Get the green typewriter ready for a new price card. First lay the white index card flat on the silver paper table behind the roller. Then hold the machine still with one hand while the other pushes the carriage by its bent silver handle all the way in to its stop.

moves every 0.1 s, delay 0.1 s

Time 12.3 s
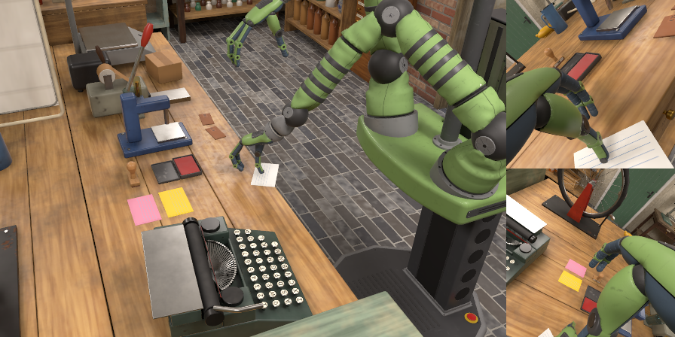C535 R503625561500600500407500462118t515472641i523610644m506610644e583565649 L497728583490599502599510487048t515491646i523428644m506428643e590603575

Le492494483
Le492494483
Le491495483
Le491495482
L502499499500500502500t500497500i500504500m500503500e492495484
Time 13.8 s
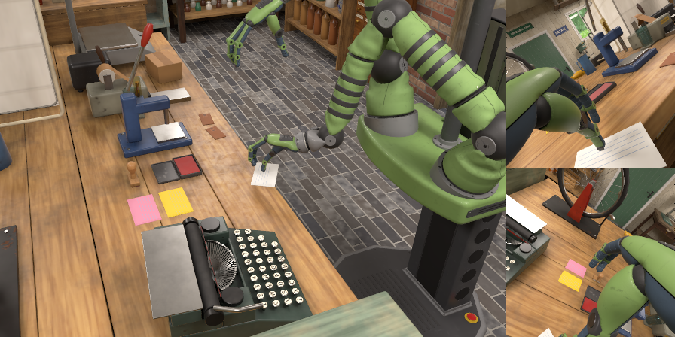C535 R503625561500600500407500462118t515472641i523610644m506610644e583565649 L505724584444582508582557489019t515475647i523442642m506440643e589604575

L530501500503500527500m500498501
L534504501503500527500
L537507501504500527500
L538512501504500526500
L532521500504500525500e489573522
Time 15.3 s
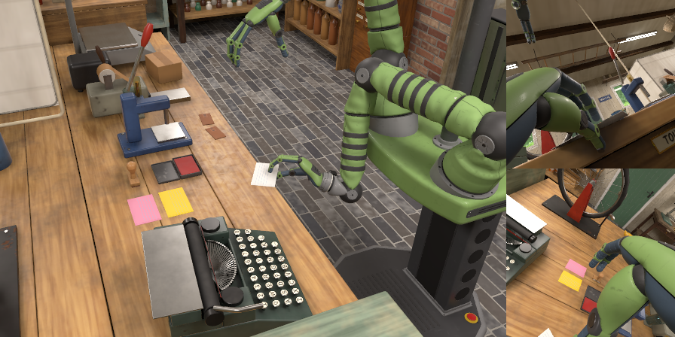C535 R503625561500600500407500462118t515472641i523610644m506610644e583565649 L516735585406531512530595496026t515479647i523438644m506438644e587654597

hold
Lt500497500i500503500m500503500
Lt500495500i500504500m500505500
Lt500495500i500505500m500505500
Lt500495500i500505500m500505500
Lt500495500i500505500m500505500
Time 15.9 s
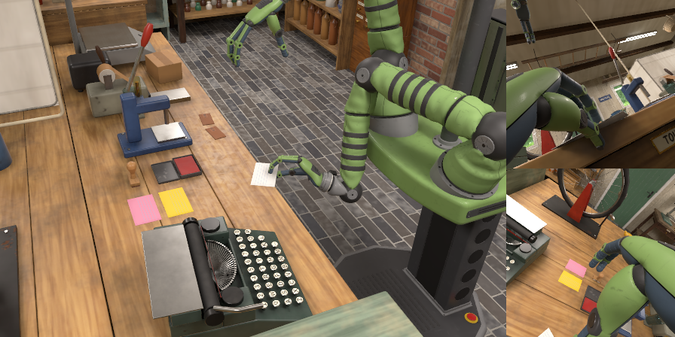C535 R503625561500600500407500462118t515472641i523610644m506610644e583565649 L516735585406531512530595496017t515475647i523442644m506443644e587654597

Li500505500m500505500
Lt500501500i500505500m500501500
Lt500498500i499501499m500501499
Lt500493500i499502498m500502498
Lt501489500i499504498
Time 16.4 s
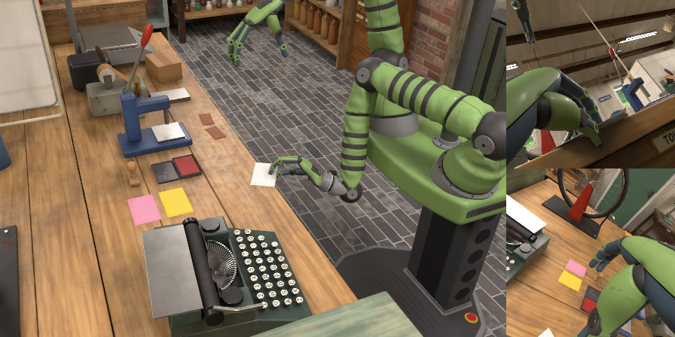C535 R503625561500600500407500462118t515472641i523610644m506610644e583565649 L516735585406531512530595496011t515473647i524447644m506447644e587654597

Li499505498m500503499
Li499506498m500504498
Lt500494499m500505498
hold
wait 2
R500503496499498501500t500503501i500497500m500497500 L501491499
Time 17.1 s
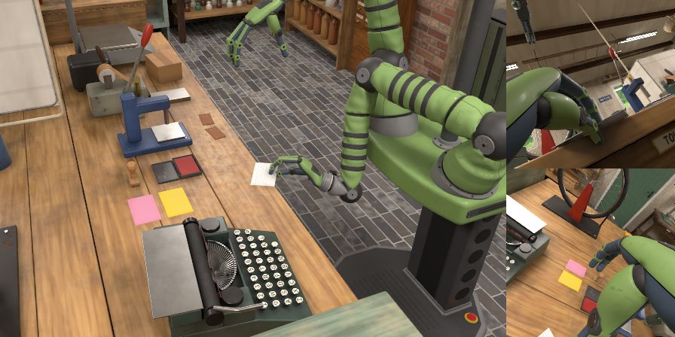C535 R503625561500600500407500462118t515472641i523610644m506610644e583565649 L516735585406530512530595496007t515469646i523447643m506446644e587654597

R498508493498497502500t500508502i500491500m500491500 L500482499
R496513489497495503500t500510502i500488500m500488500 L498470499e509473504
R494516486496493504500t500510503i500488500m500488500 L494462497500499499500e519468510
R493519483495492504500t500511501i500488500m500488500 L488454494500498499500t501493500i499507498m500505499e529466516
R491522482495491505500t500510500i500488500m500488500 L481447490500497499500e528461512
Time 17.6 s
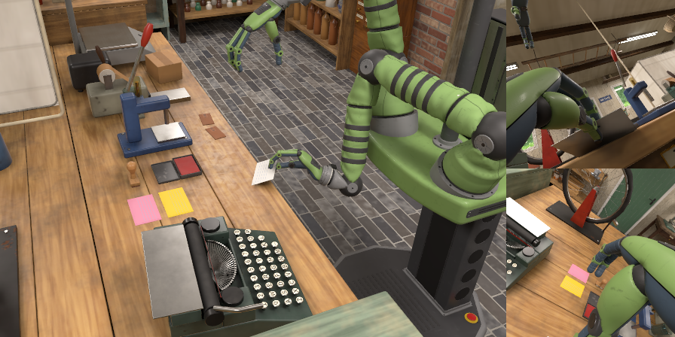C535 R502629558497600497410496457096t515484644i523596644m506596644e582565649 L515727585406531512531595495001t515466646i523450643m506449643e589648598

R490525480494490505500t500506499i500488500m500488500 L476443481500496499500t501493500e518456502
R489526479494489506500t500505500i500488500m500488500 L474442471501495499500m500504499e506453490
R489527478493489506500t500503497i500488500m500488500 L477447457501494499500
R489528477493489506500t500508499i500489500m500488500 L482454446500493498500
R489528478493489506500t500508501i500495500m500495500 L487461438500492498500
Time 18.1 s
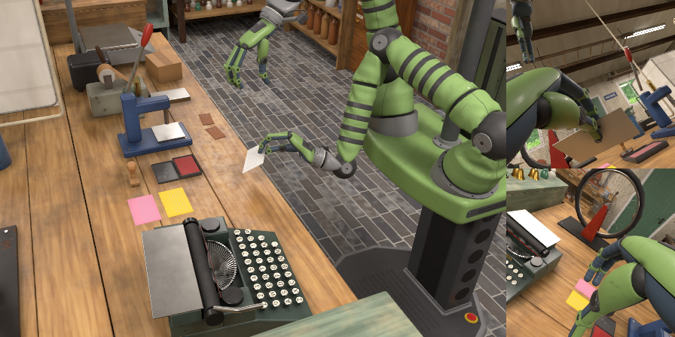C535 R497639550492599489417487446068t515493644i523576644m506576644e578565646 L506707575406533507533594498000t515466646i523451643m507451644e595632599

R489527478493489506500t500512502i500497500m500496500 L490465433500492498500
R489528478493489506500t500512502 L492467432500492498500e486473474
R488527478493489506500t500503501i500497500 L492468430500492498500e486475474
R488528478493489506500t500512502i499490498m500495499 L492469430500492498500e486476473
R488528478493488506500t500504500i500500499m500501500 L492470429501492498500e484478470
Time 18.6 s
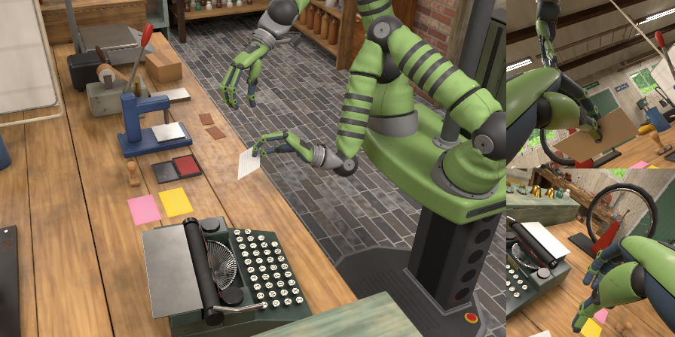C535 R492649541487597478426476437048t515507646i523570644m506570644e572567641 L501694550407536498536593501000t515466646i523451643m507451644e590620589

R489528478494488506500t500508501i500497499m500498499 L493473429500492498500e483480469
R489528478494488506500t500498499i501505501m500502500 L493475428500493498500e481483467
R489527478494489506500 L493478427500493498500e480487466
R488527478493489506500 L492480426500494498500e477488460
R488527478493489506500 L492484425500494498500e475488454
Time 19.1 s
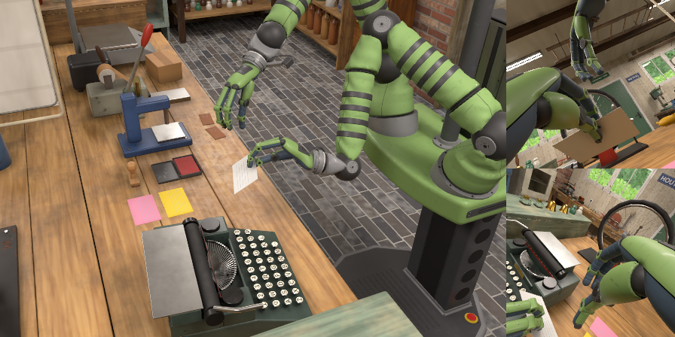C535 R487660532484593468439465429043t515511646i523570643m506570643e564570633 L498685523408539489538592505000t515466646i523451643m507451644e584612577

R488528478493489506500 L492486425500494498500
R488528478493489506500 L492488425500494498500
R488528478493489506500 L492489425501494499500
R487528479493489506500 L492490425500494499500e478501456
R488528479493489506500 L491490425500494499500e479503456
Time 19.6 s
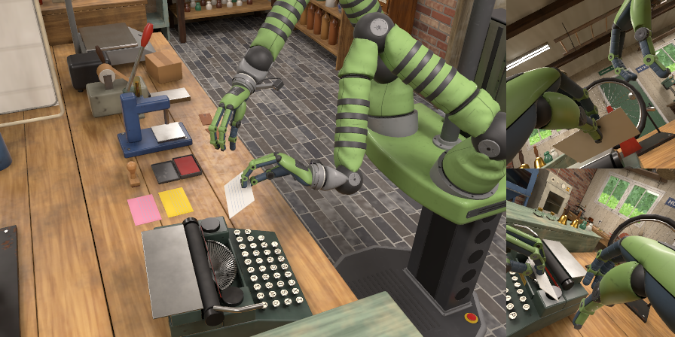C535 R481670523482589458453455425044t515511646i523570644m506570643e555575623 L495680495411541483540591508000t515466646i523451643m507451644e575609560

R488528479494489505500 L487491426500495498500e480506457
R489527480494489505500 L482493428500495498500e480508456
R489525481494490505500 L472496432500496498500e480513458
R490523482494491505500 L461500439500496499500e480517460
R491521484495492505500 L450504450e480523464
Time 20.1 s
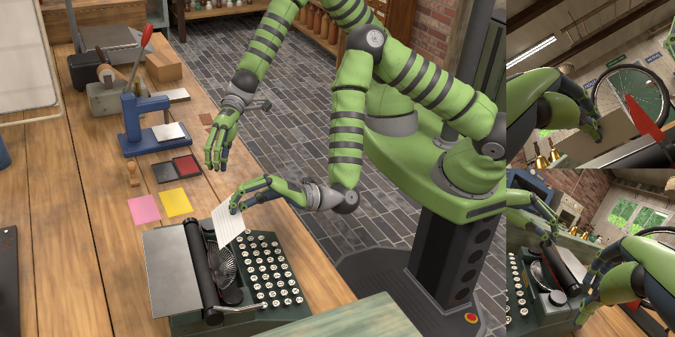C535 R476680515483584448467446423044t515511646i523570644m506570643e543584616 L488678467413543477542590511000t515466646i523451643m507451644e567610544

R492518485495493504500 L444507460500498500500e480527468
R493516487496493503500 L443508471e482528474
R494514489497494503500 L447509480500499500500e484528478
R495512491497495503500 L455508487t501492499i499504499e488523483
R497510493498496502500 L464506491e490520486
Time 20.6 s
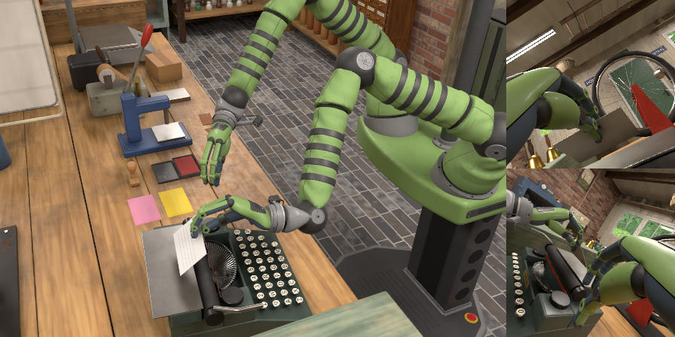C535 R473687509484580442477440423044t515511646i523570644m506570643e535593611 L467681453414544475542590511000t515466646i523451643m507451644e560620532

R497506495 L476504495
hold
R500500499499499501500
hold
hold
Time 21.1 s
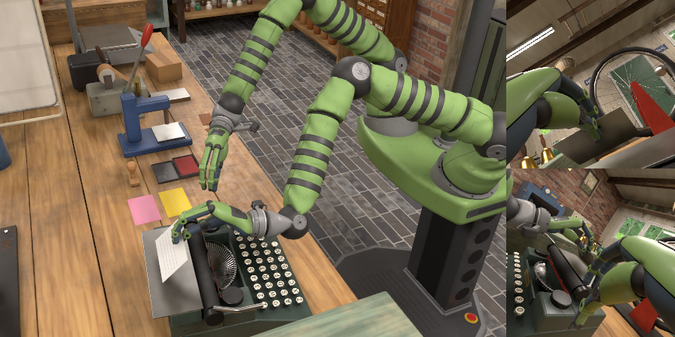C535 R472689508484579441480439424044t515511646i523570644m506570643e533596609 L460683451414544475542590512000t515466646i523451644m507451644e558624528

R501499500500500500500
L501500500
L502506500
R502499500 L502512500
L502518500
L501519500
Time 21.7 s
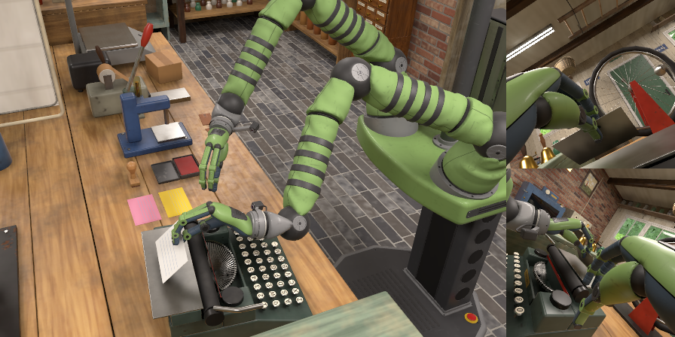C535 R472689508484579440480438424044t515511646i523570644m506570643e532596609 L460684451414544475542590512000t515466646i523451644m507451644e558625528

L501517500
L501514501t501494500i500503499m499503499
Lt500498500i500501500m500501500
Lt500501500i500500499m500500499
L501500500i499499499m500499499
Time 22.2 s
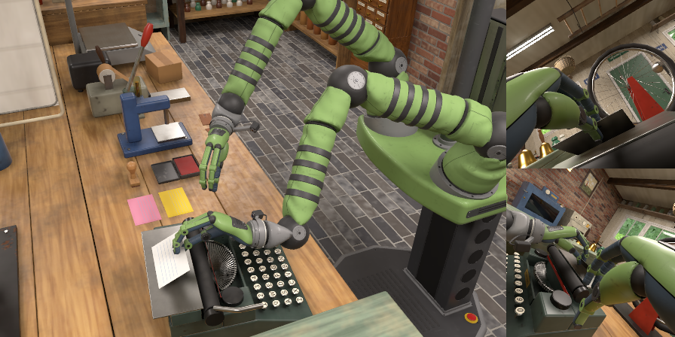C535 R472689508484579440480438424044t515511646i523570644m506570643e532596609 L460690451413543475542590512002t515467646i523450644m506450644e556629527

L501497500t500501500i499499499m500499499
Lt500502500i500498500m500498500
Lt500506500i500495500m500495500
L501498500t500507500i500495500m500495500
Lt500504500i500497500
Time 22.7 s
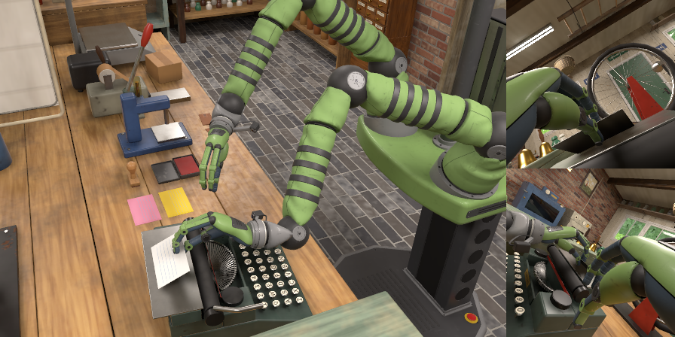C535 R472689508484579440480438424044t515511646i523570644m506570643e532596609 L460690451414544475542590512010t515471646i523446644m506446644e556629527

Lt500502500m500499500
hold
L502499500
L507498502
L515496503t500502500e502497506
L525492502
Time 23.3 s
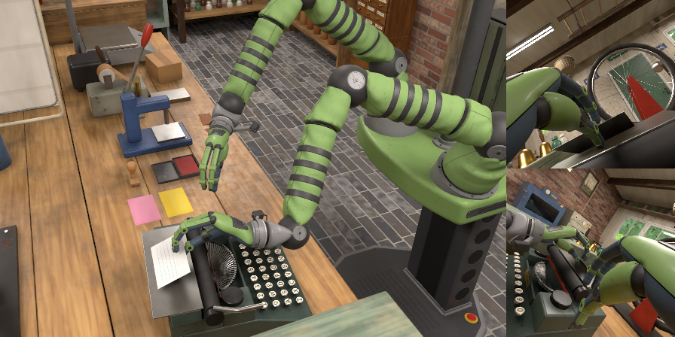C535 R472689508484579440480438424044t515511646i523570644m506570643e532596609 L460690451414544475542590512016t515474646i523443643m506443644e556629527

L533489498t500501500
L540483487
L545479476e506481489
R501503497 L549474466e507479482
R502506495 L552471460e507480478
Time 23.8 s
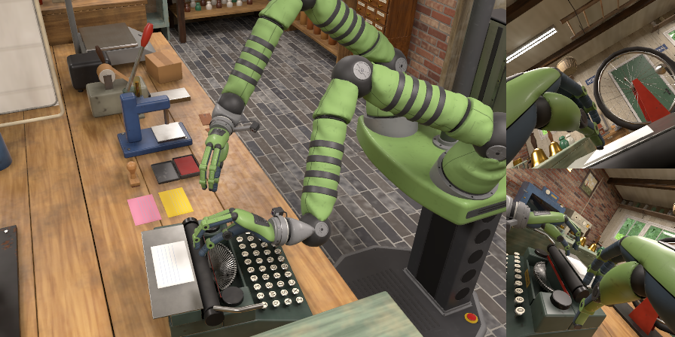C535 R472689508484579440480438424044t515511646i523570644m506570643e533596609 L473685448414544475542590512017t515475646i523443643m506443644e558624528

R503511492 L553470456501500498500e509478474
R504513489 L553471453501499496500e511477472
R504516488 L549475451503498491500e513474474
R504517487 L543480450506496485500e515473477
R505518487 L534486453508495481500e515474482
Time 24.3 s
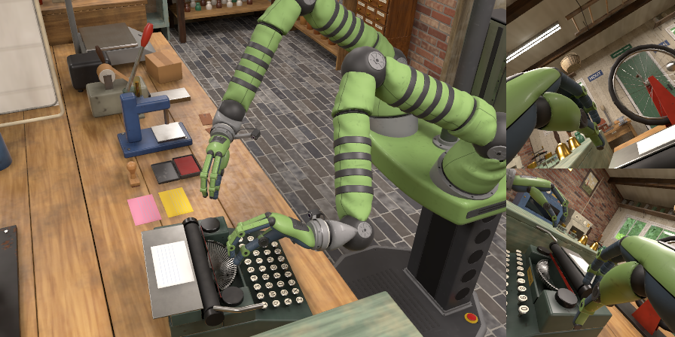C535 R473694504484579440480438424044t515511646i523570644m506570643e531599606 L492675431416548475546588513017t515475646i523443643m506443644e562615519

R504518487 L525492457509494478500e513478486
R504517487 L518497462508494477500e511483488
R504516488 L513502465508494476500e509487489
R504514490 L511509467508493476500e506492487
R504513492 L510516470508493477500e503498486
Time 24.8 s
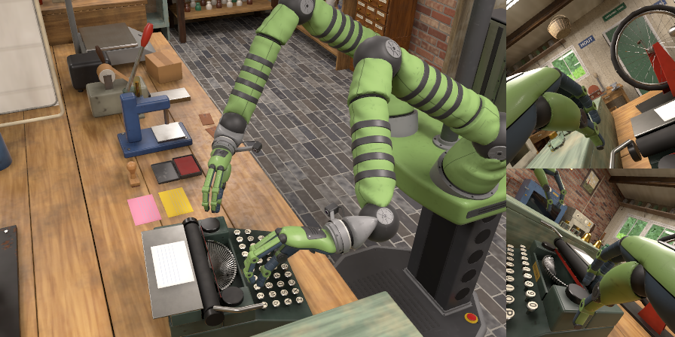C535 R474701499484579440480438424044t515511646i523570644m506570643e529604602 L501675415435572477568569526017t515475646i523443643m506443644e567607513

R503512494 L508528476506494481500e496509486
R502512495 L505537484505496486500e491517487
R501511497 L502542493503498491500e488523491
R501509499 L501540499e487524494
R501508500 L500533503
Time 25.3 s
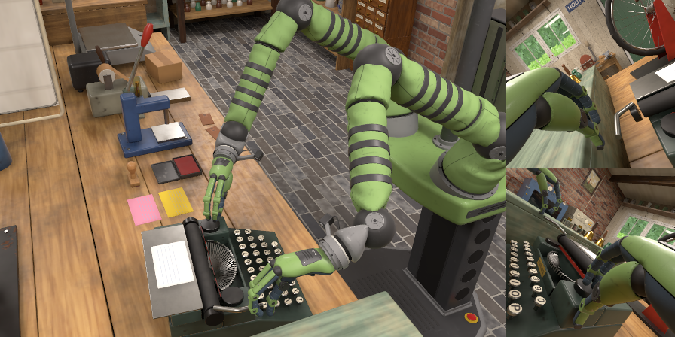C535 R475706497484579440480438424044t515511646i523570644m506570643e528607599 L504688408454586480579551535017t515475646i523443643m506443644e566609508

R501507501 L501525503
Rm500500501 L501516503
R501506500
Ri499500500
hold
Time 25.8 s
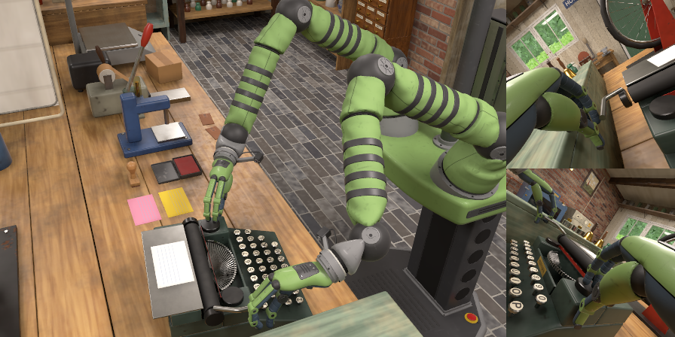C535 R475706497484578439480437425045t515511646i524571644m506572643e527609598 L505696409454587480579550536017t515475646i523443643m506443644e563614507

hold
Ri500499500m500498502
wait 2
L500499500
Rt499500500 L499498500
Rm500497502
Ri500499501
hold
Rt501500500i501500500
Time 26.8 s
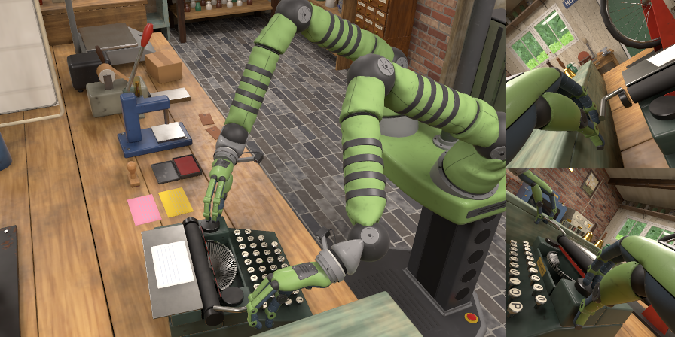C535 R475706497484577439481437425045t515511646i523570644m506571644e527609598 L504696409455587480579550536017t515475646i523443643m506443644e563615507

Ri500500499
hold
L501500502
Rm500497501 L500500505
L499500509
L498499512
L497499516
L496499518e498500517
L494499523
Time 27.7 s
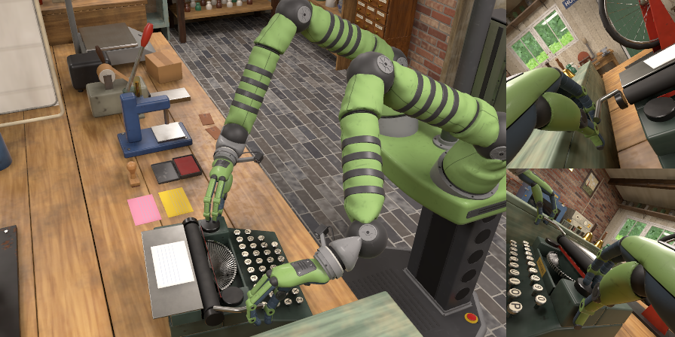C535 R475706497484578439481437425045t515511646i523570643m506571644e527609598 L504696411455587479579550536017t515475646i523443644m506443644e563614509

L493499527i501501500
L493499528
L494499527499500500500
Rm500497500 L494499525
L495499522i501502500
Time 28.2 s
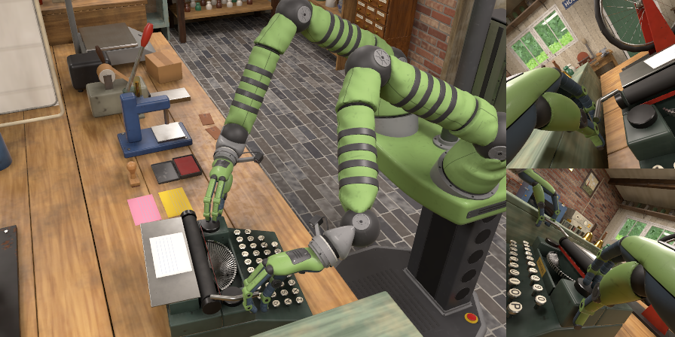C535 R475706497484578439481437425045t515511646i523570643m506571644e527609598 L502696419455587479579550536018t515475646i523442644m506443644e563613517

Rt500501500 L496499518
hold
hold
hold
Li500502499
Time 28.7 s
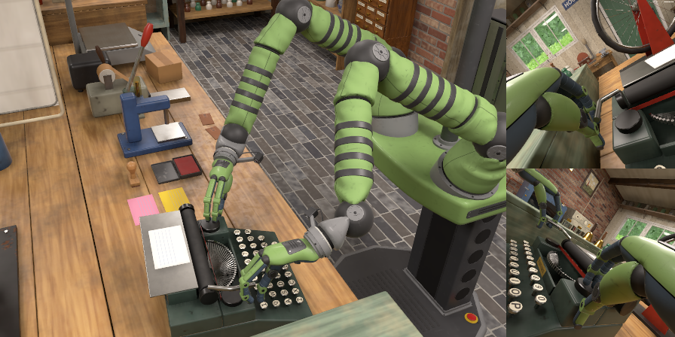C535 R475706497484578439481437425045t515511646i523571643m506572643e527609598 L500696424455587479579550536017t515475646i523442644m506443644e564612521

Rm499496501 L500500503
Ri500500501
L500500504e498504502
L499500505e498504504
Rt500499500i500500499m500496501 L499499507
L498499508i500503499
L498499508
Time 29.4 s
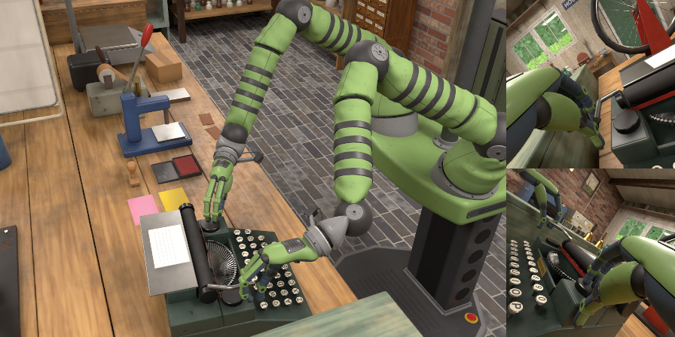C535 R475706497484578439481437425045t515511646i523571644m506571644e527609598 L500696425455587479579550536017t515475646i523443644m506443644e563612522

L498500509
Rt500501500 L498500509
L498500511
R501499501500500500500 L501499500500501500500i501503499
hold
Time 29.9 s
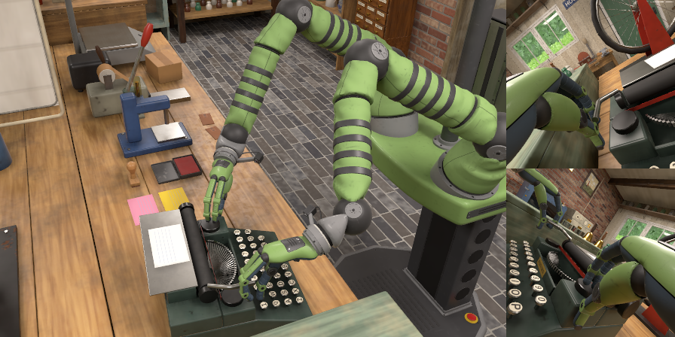C535 R475706496484578439481437425045t515510646i523571643m506571644e527609598 L500696426455587478578550537018t515475646i522442644m506443644e564612523

hold
Rt501501500m501498500
hold
L500499502
Rt500496499i500505500m500504499 L502498497
Rt500488498i500510500m500511499 L507496485500502500500
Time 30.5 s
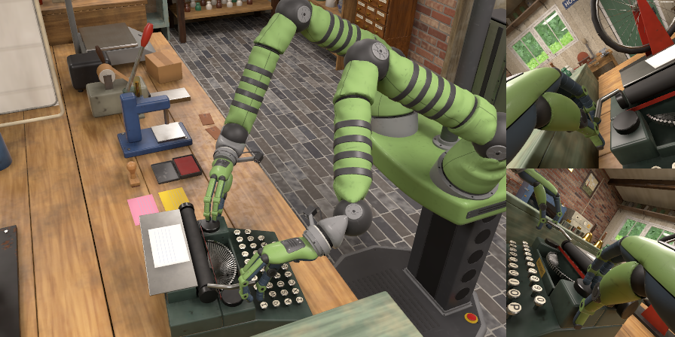C535 R475706497483577439481437425044t515511646i523571643m507570645e527609599 L500696425455587479578550537017t515475646i523443644m506443644e564612522

R500495503t501480497i500514500m500518499 L516488478e502496479
R499483507t500480497i500516501m500518500 L527473479e510484484
R499470516t500485500i500514501m499514500 L533460487t500505500i500493501m500495500
R500461528t499493501i500509500 L536452498t500511500i500487501m500490500
R501458537m500503500 L535451503t500516500i500483501m500485500e526462507
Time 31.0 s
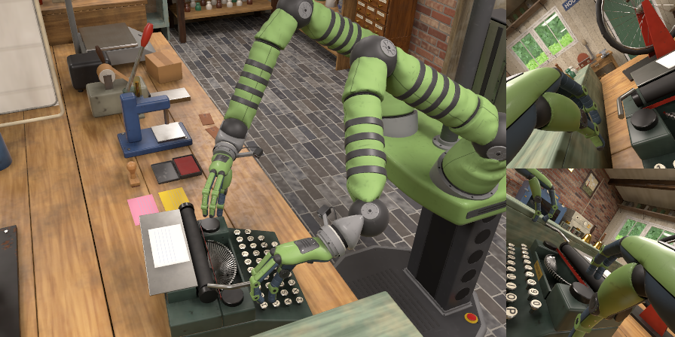C535 R474701499484578439481437425090t515488645i523593644m506593644e528606600 L507689419455587479579550536022t515478647i524441644m506440644e566608518

R502461540 L532455504t500517499i500483500m500484500
R502467538 L527462504t500513499i500488500m500488500
R503473532 L522470503t500507499
R503480524 L517478503
L510486502
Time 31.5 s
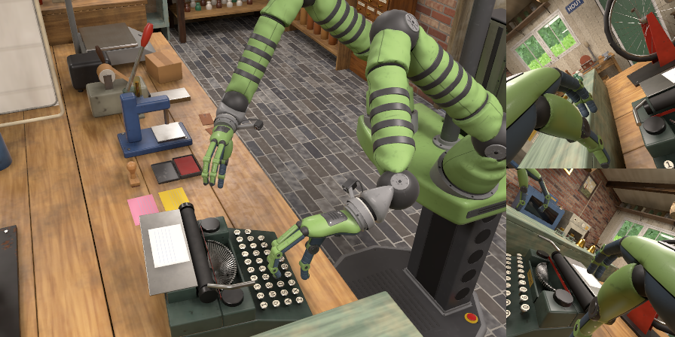C535 R475688512483578439481437425094t515486645i523595644m506595644e533595612 L518674421455587479579550536062t515498646i524421644m506421644e576594520

R501494507
hold
hold
hold
hold
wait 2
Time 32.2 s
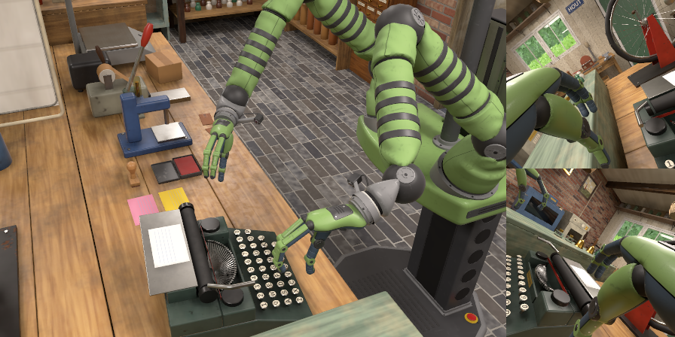C535 R475686515484578439481437425094t515486645i523595644m506595644e534593615 L519671421455587480579550536062t515498645i524421644m506421644e578592521

R502498501
hold
hold
hold
hold
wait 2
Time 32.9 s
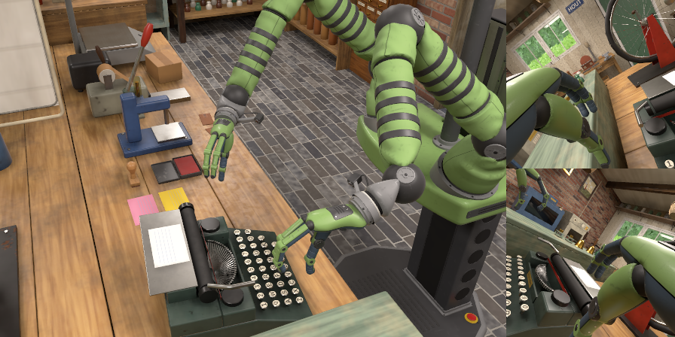C535 R475686515484578439481437425094t515486645i523595644m506595644e535592615 L519671421455587480579550536062t515498645i524421644m506421644e578592521

hold
hold
hold
hold
hold
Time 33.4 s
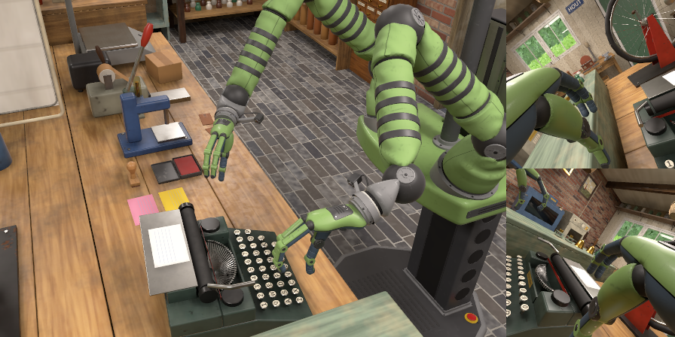C535 R475686515484578439481437425094t515486645i523595644m506595644e535592615 L519671421455587480579550536062t515498645i524421644m506421644e578592521

done
